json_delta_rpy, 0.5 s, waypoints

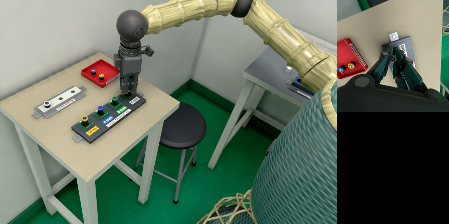R 691 75 855, 0 0 -100, -82 57 0, 13. Base. Camera 230 625 1480, 33 -63 -71, -80 -59 15

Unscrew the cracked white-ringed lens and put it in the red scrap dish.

{"arm": {"position": {"x": -0.2, "y": -0.3, "z": -0.3}, "rotation": {"roll": 0.3, "pitch": 0.1, "yaw": -30.7}, "grip": 0.25}, "base": {"forward": 0.2, "left": 0.0, "turn_left": 0.0}}
